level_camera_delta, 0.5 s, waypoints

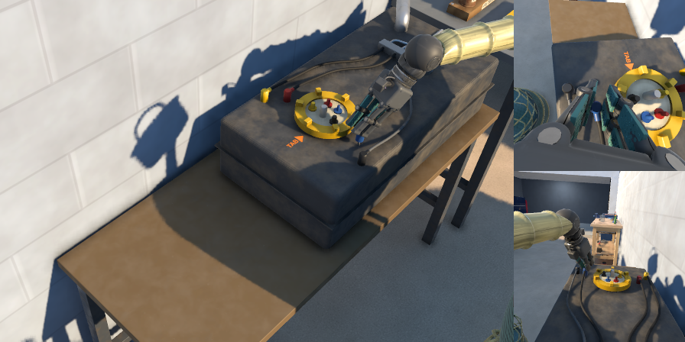R 307 1067 1159, -53 82 -21, -36 1 93, 19. Base. Camera 1349, 4 73 68, 100 -5 0

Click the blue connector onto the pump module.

R482438569500500500481 B500500500
